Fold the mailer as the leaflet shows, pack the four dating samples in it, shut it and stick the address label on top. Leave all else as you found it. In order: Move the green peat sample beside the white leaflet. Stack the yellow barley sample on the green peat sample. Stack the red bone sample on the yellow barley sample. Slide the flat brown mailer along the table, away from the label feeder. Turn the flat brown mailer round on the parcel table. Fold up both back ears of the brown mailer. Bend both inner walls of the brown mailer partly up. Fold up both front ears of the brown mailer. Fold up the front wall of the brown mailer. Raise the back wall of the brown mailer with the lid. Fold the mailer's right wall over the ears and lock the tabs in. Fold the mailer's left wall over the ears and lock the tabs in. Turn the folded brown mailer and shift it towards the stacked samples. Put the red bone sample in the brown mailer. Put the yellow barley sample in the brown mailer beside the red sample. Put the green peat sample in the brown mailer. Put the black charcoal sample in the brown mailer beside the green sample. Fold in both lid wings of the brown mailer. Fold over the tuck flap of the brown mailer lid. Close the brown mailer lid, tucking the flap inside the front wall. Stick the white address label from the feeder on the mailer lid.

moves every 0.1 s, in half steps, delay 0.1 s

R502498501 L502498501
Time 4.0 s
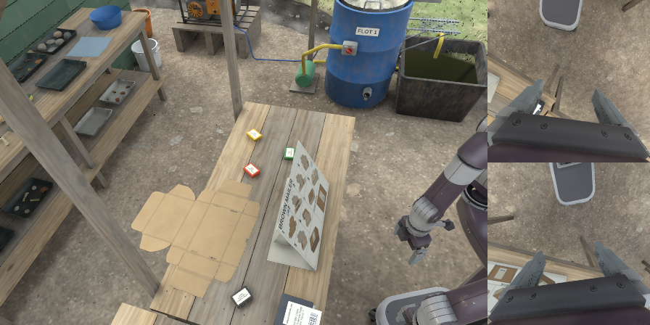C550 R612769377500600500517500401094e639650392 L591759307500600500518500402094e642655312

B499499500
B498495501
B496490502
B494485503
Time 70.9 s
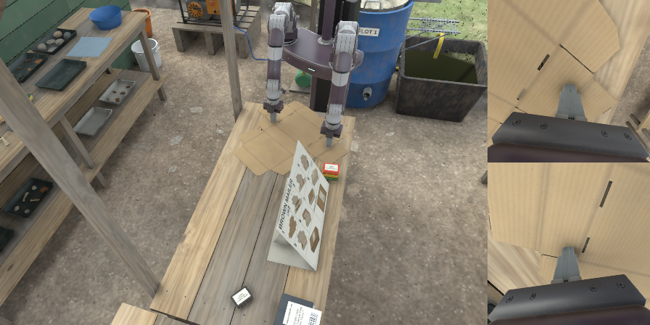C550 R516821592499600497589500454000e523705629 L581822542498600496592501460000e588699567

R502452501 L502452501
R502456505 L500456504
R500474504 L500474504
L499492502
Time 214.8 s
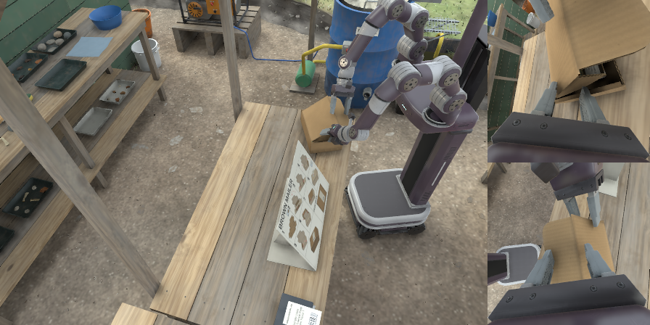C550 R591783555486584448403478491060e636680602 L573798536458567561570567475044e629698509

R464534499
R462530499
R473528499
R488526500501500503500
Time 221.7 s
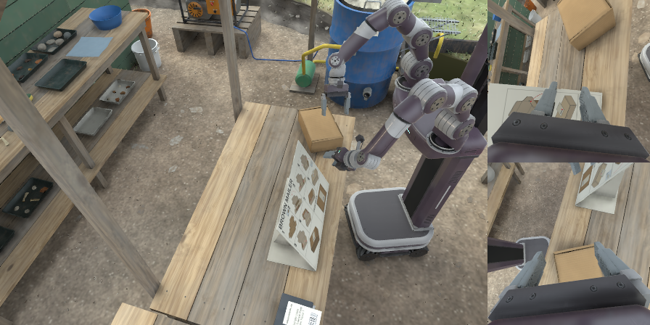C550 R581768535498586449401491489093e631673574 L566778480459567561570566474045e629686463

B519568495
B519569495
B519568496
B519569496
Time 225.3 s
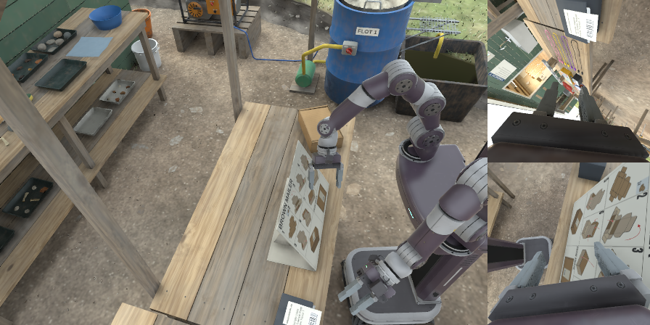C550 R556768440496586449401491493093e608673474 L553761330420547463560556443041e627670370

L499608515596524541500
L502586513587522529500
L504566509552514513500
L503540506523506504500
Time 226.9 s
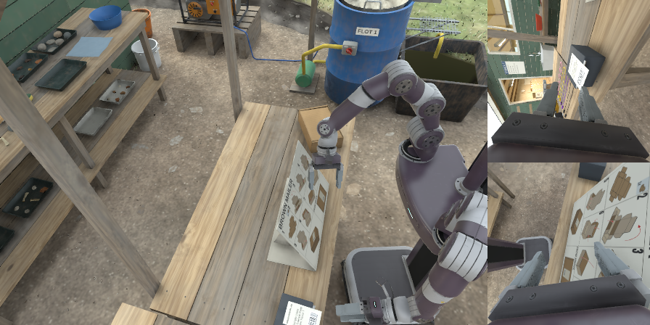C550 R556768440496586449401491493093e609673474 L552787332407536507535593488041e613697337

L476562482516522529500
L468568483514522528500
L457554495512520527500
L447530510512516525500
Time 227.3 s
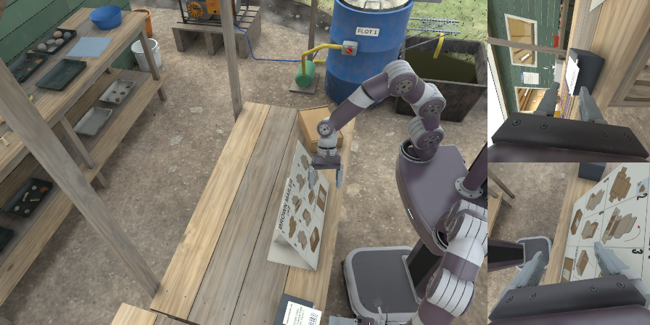C550 R556768439496586449401491493093e609673474 L545800328405515526514599495041e610721326

L453510515508510514500
L467502514
L484498509
L496498503499498502460
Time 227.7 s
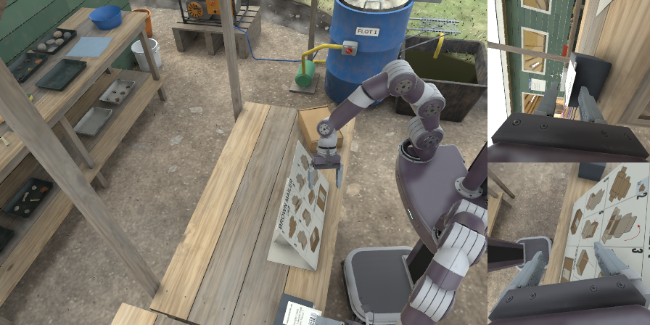C550 R556769440496586449401491493093e609673475 L535803331406506532506600499041e604734326

L502498501
hold
hold
L503494504
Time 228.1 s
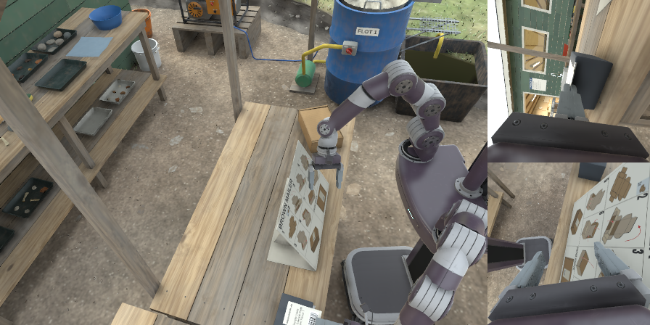C550 R556768439496586449401491493093e609673474 L535803331405505532505600499000e603734327

L506484501
L510472499
L517462498
L519458499
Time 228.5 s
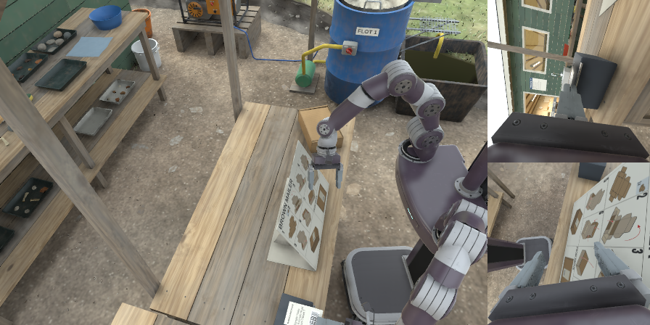C550 R556769440496586449401492493093e609673474 L536799330405505531505600499000e604731327

L528446504
L538432518500500500500
L539426553508490502500
L534426592517478502500
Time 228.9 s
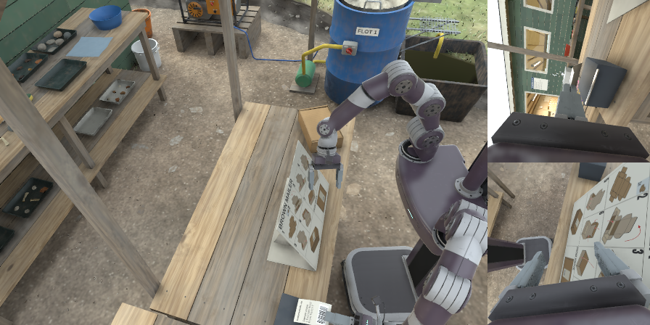C550 R556769439496586449401492493093e609673474 L543787332405505530505600500000e608719327

L526432615514470499500
L524440623507468495500
L523446620499470490500
L522450610492472486500
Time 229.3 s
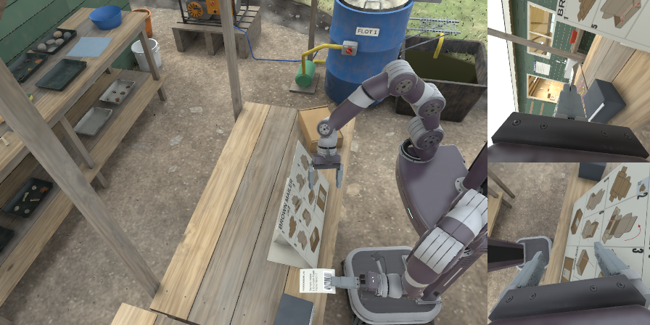C550 R556769440496586449401492493093e609673474 L549773356401506508507599509000e604704345

L522458594486478488500
L518466571486484492500
L510480540490492497500
hold
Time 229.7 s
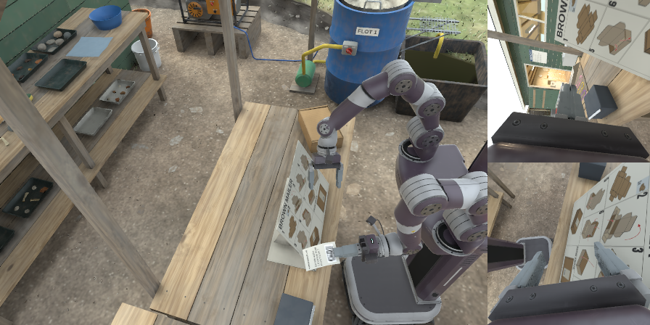C550 R556768440496586449401491493093e609673474 L553765374401514492514599502000e601690376

hold
hold
hold
hold
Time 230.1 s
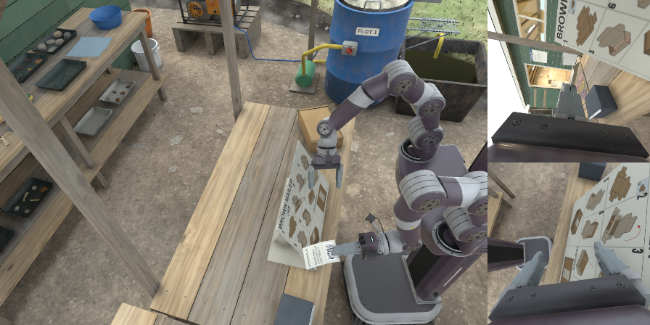C550 R556769440496586449401492493093e609673474 L553765375401514492514599501000e601689379

L504498502
L504498502
hold
hold
hold
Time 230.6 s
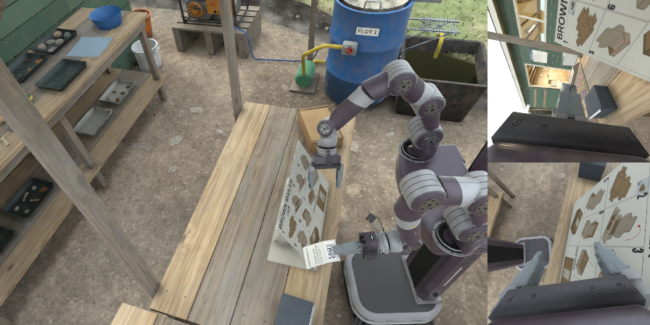C550 R556768440496586449401491493093e609673474 L553765375401514492514599501000e601689379

B499496500
B497490501
B495483502
B493475502
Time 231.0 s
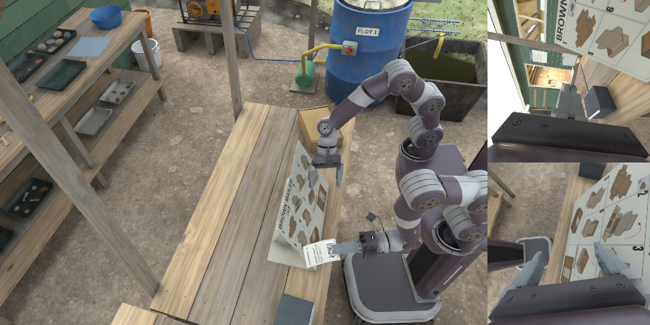C550 R557769441496586449401492493093e609673476 L553766377401514492514599502000e602689381

B491468502
B489462503
B488457504
B486451504
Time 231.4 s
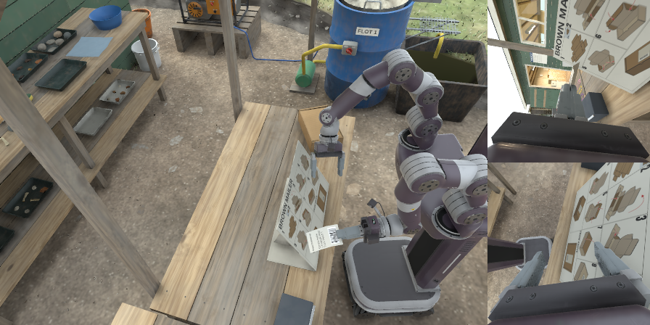C550 R561768456497586449401492492093e613673489 L558765391401514491514599501000e606689394

B485446505
B484441505
B483438505
B481435505
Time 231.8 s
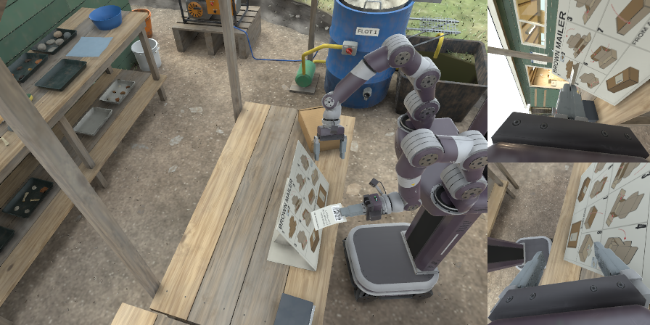C550 R567768478498586449401491490093e618673511 L565765414402514490514599502000e612689416

B481433506
B481432506
B480430506
B480431506
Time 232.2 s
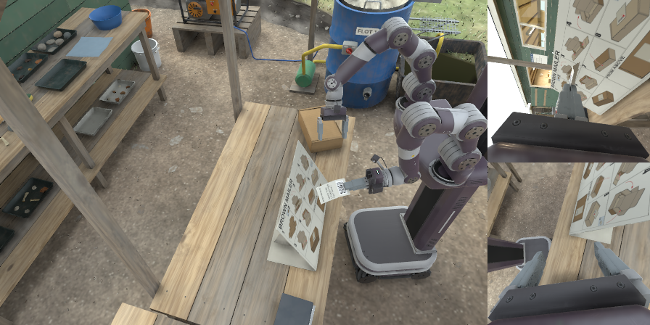C550 R574768506498586449401491489093e624673540 L574765441402514488514599502000e620689444

B481432506
B482433505
B481435506
B482438505
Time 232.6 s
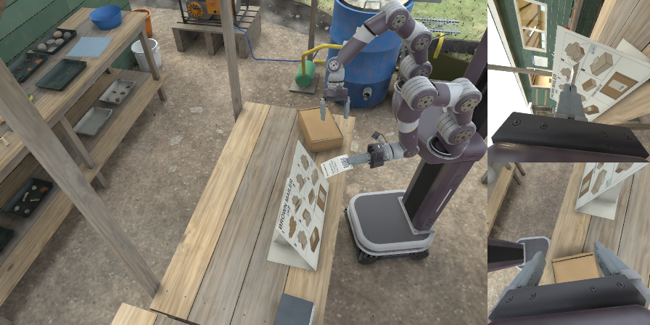C550 R582768536499586449401491487093e630673569 L582764471402514486514599502000e628690473

B484443505
B486448504
B487452504
B488458504
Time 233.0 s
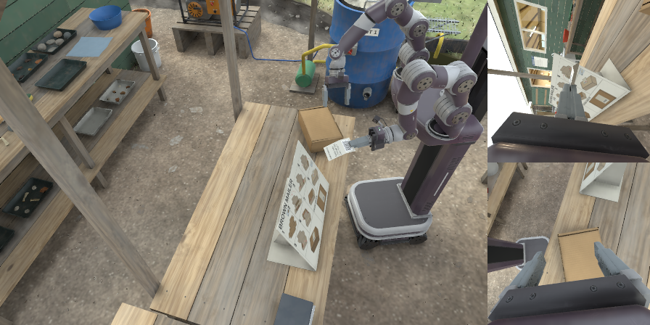C550 R586769557500586449401491485093e635673593 L587765492402514485514599502000e634690497

B490463503
B491470502
B493477502
B495484502
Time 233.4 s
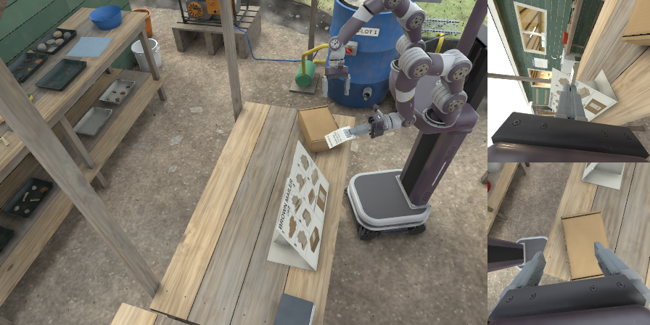C550 R589768573500586449402491485093e638673610 L591765508402514484514599502000e638689514

B498491500
hold
hold
hold
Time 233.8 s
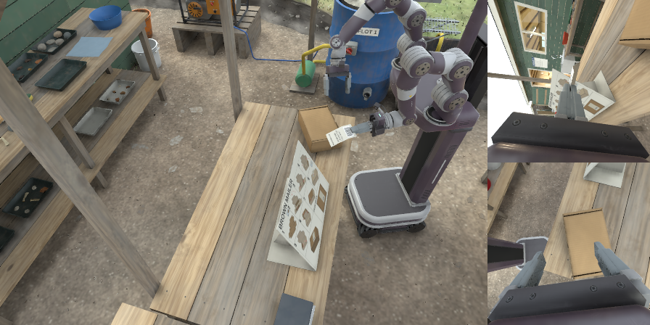C550 R590768575500586449402491484093e639673614 L592765510402514484514599503000e639689518

hold
hold
hold
hold
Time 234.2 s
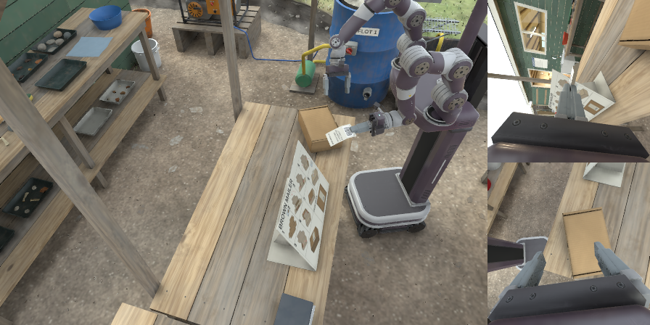C550 R590768575500586449402491485093e639673614 L592765510402514484514599502000e639689519

hold
R467520507496520498460 L492512532496500500500
R435542515493540496460 L483524564494500499500
R411558524491548495460 L475536591492500498500
R400564525491550495460 L472542605493500501500
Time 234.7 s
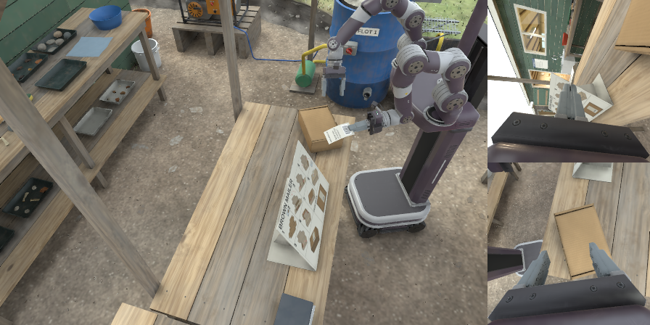C550 R584772576494585447400493499061e634676615 L591767516402514484514599500000e637692527

R403562522493550496460 L471544614495500502500
R416556520494550494477 L472546617496500503500
R433544518496544495500 L472546617500500500500
R449530513496532498500 L473546615505500498500
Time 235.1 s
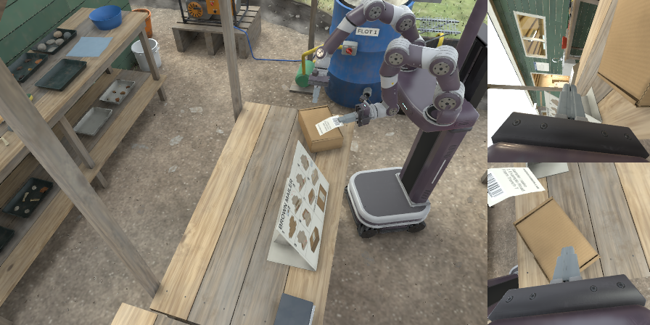C550 R564785581479583448406498535000e622688617 L585777540402511482512599496000e636703555

R470516509497518501500 L475542607508502498500
R488508505 L478536595508502498500
R496502503500502500500 L481528572
L486522551
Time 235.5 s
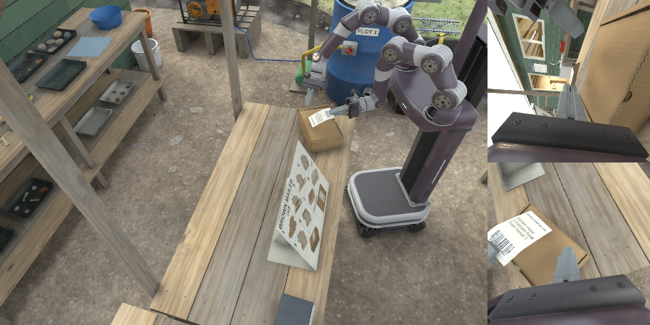C550 R557789582472582450413500549000e619692617 L580786563402513483513599501000e641710571

R497502501 L489512528501502498500
hold
hold
hold
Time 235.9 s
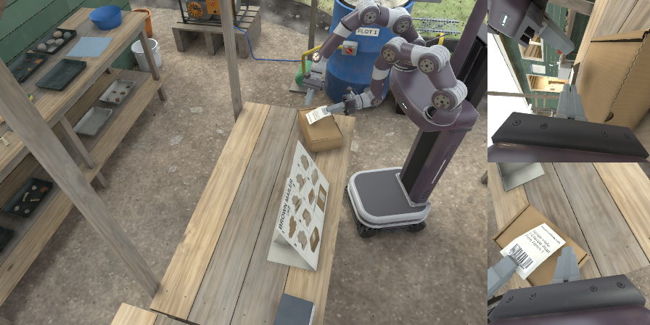C550 R557789582472582450413500549000e619691617 L579789570402514483514599502000e642713575

hold
hold
L497502501
R497502501 L493504501
hold
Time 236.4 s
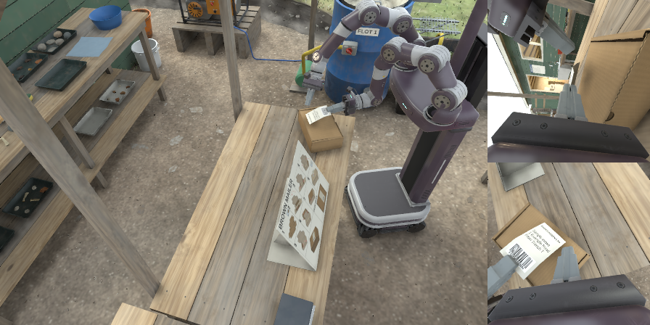C550 R557789582472582450413500549000e619691617 L579789570402514484514599502000e642713574

hold
R496502503
hold
R498502499 L499504502
R501506482 L510522503
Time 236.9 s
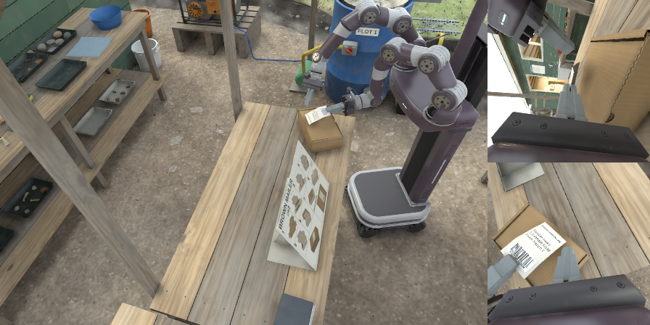C550 R557789582472582450413500549000e618692617 L578789570402514484514599502000e641713574

R502510458 L519542503502500501500
R504516438 L517548502
R507524429 L508544502
R505538441 L502528501
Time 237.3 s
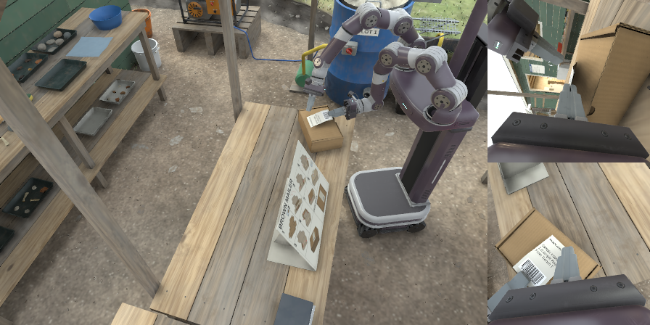C550 R558792572472582450413500549000e618693612 L582797570402513484513599503000e642720577

R503550461
R503550479
R500540491
R499524497 L498498504
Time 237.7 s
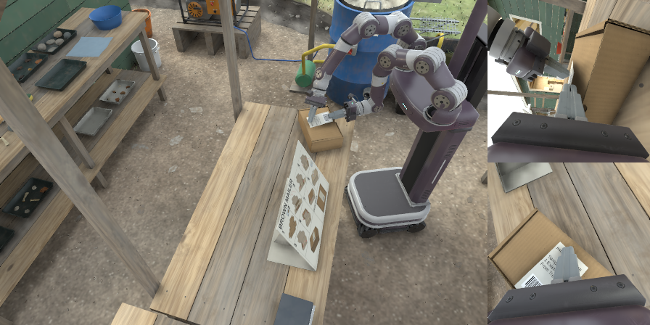C550 R559801564472582450413500549000e616700605 L582799570402513484513599503000e642724578

L500494504501500498513
hold
L501496503500500500500
hold
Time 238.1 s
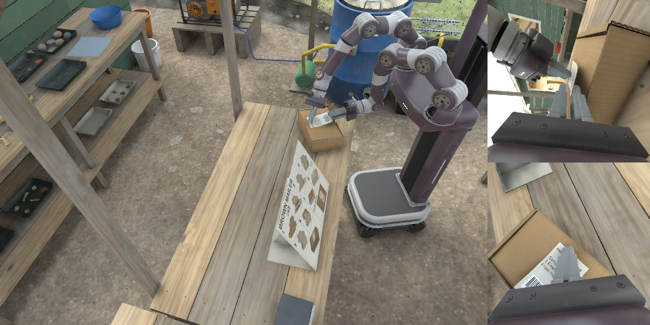C550 R559801564471582450413499549000e616701605 L582798570402514484514599503013e642722577

L496502500500504500500
L504502502502522501500
R498516499 L516500504506544501500
R502502501e499506497 L526498503509558500500e460502439
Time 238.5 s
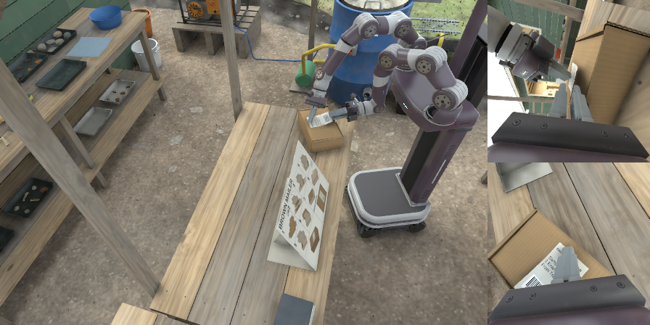C550 R559801564471582450413499549000e616701605 L583798571401513495513599502013e641722576

R509484500 L532498499508560498500
R536478506 L539492487509556496500
R561488513 L544482469511548497500
R551514512 L543468446508534498500
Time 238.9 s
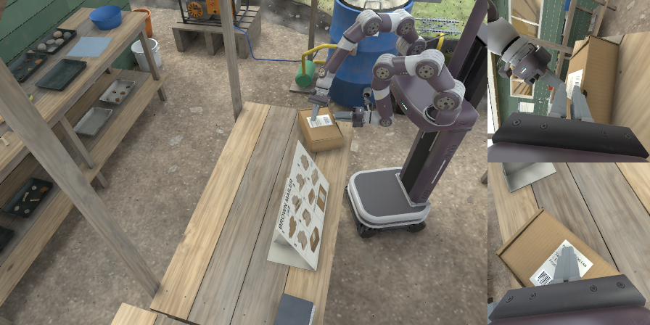C550 R565798564472582450413500549000e619697605 L591797568408515535517599503013e631722559

R521538507 L534456425504518500540
R503534504 L518450409501502503540
R499514502 L507452404499490502540
R503500504 L501460411496484503540
